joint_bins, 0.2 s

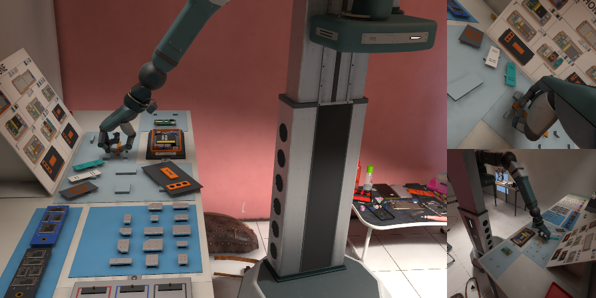R joints 99 82 63 1 1, -27 -673 10, 2 5 -100, -17 -98 -5, 0, tips 17 36 106, 19 55 108, 6 44 67. Torso joints 803. Base. Camera 1211 -794 527, -87 30 -38, 32 95 3

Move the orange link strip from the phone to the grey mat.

128 134 122 129 128 0 128 128 128 128 128 128 128 128 128 128 128 128 128
